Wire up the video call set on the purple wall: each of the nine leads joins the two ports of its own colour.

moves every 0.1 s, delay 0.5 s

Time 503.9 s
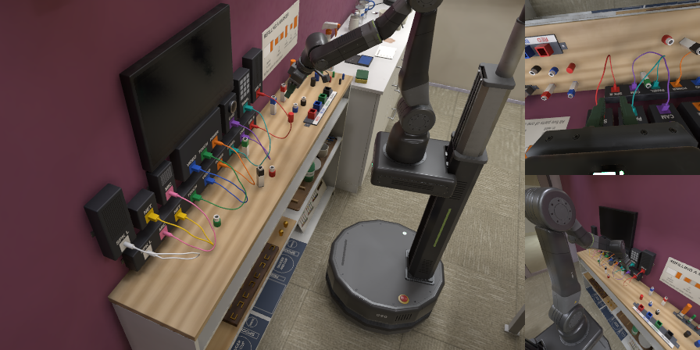C542 R525719606462591518458500409026e619612574

hold
B499496500
B497484500
R501500501 B494468500
R502500504 B492457501
B492456501
B493464500
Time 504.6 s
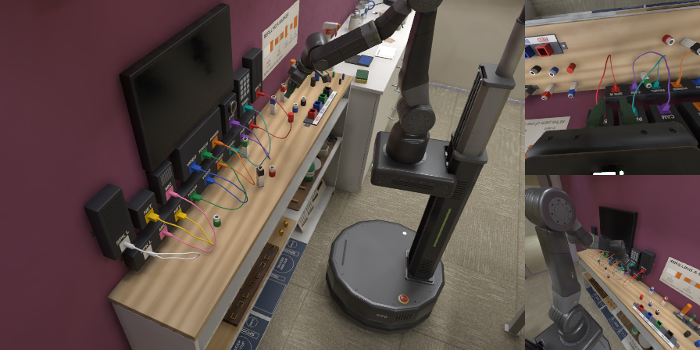C542 R525719606462591518458500409026e619612574

B496479500
hold
hold
hold
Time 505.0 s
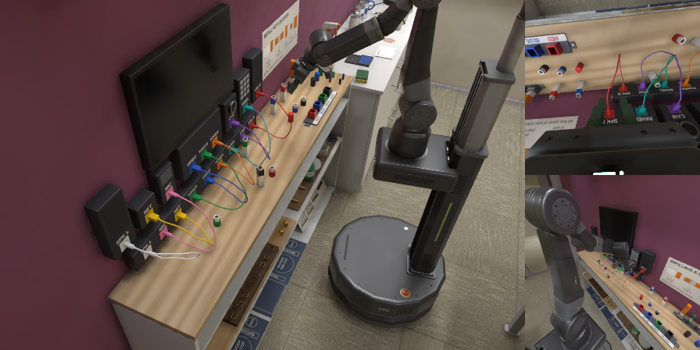C542 R530719616462591518458500409026e624612585

hold
hold
hold
hold
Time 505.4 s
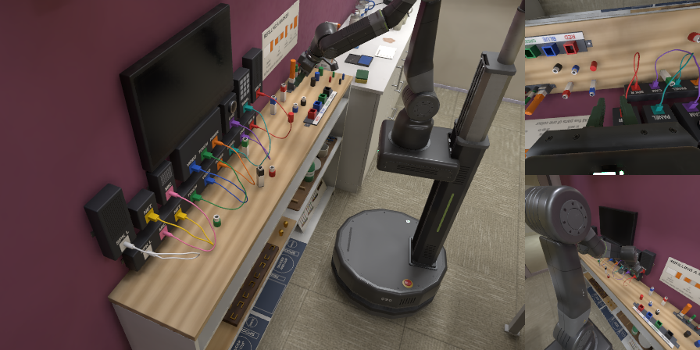C542 R535719627462591517458500409026e628612595

hold
R503503508500500500504
R505507517
R507513528
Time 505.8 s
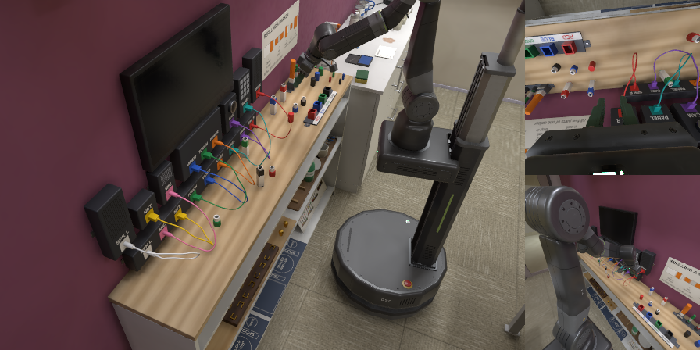C542 R534719626462591518458500409026e628612594

R509518535
R510524538
R510529538
R510532537
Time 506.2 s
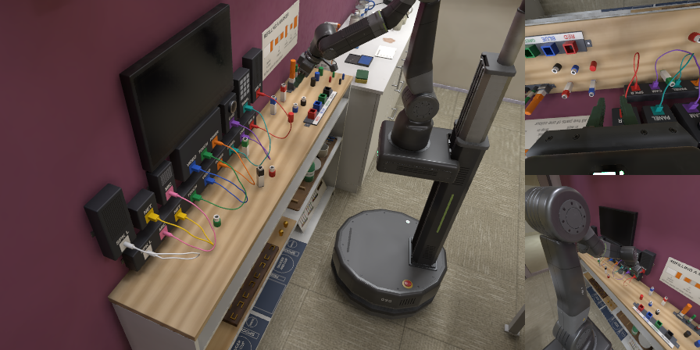C542 R535720628462591518458500409026e628612594

R510533536
R509533535
R509533535
R510532536
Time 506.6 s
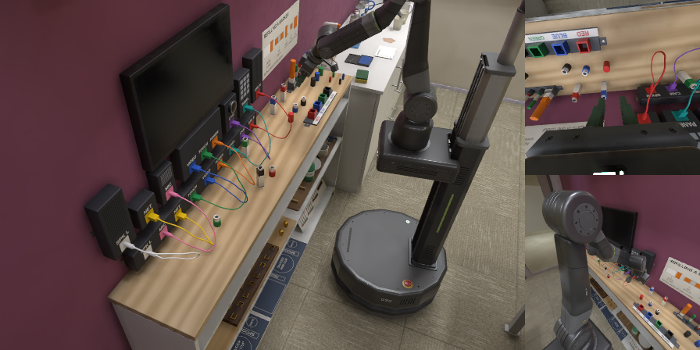C542 R538729643462591517458500409028e622613599

R510531537
R510528536
R510524535
R508517528
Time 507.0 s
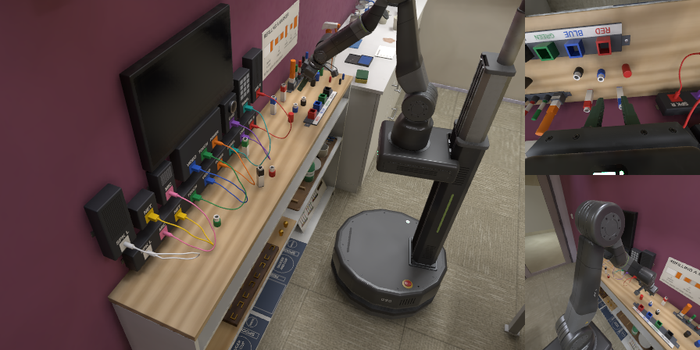C542 R542742656462591517458500409030e611618608

R506512519
R503505509
R502501502
hold
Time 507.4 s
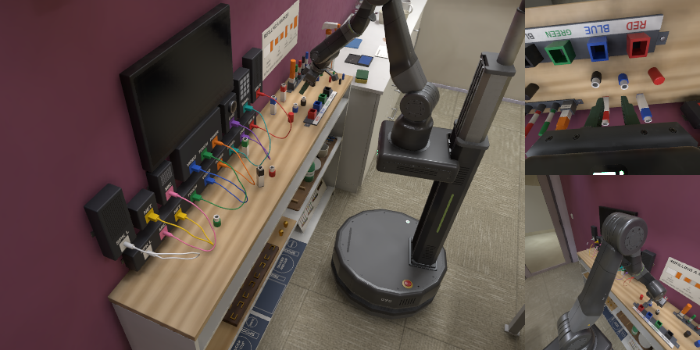C542 R546757674462591517458500409030e601625622

hold
hold
hold
R501499498
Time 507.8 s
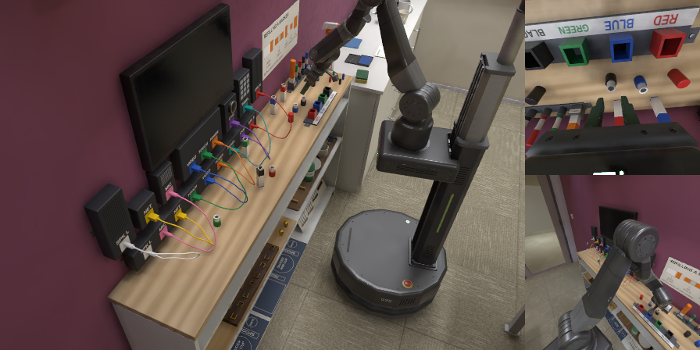C542 R548761681462591517458500409030e598629630

R501498498
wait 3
R500505500501500501500
R499511501
R499515501
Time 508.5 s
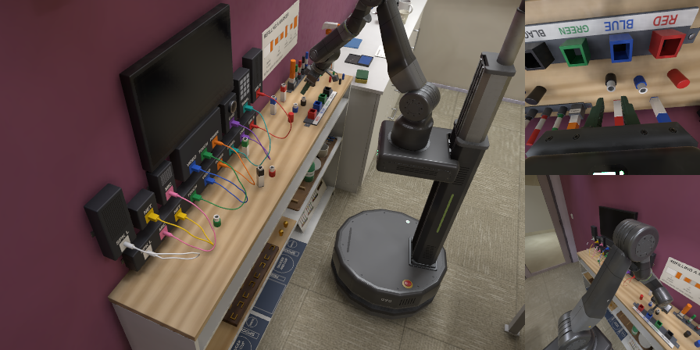C542 R548761681462591518458500409030e599629630

R499514501
R500513500
R501511499
R501506499
hold
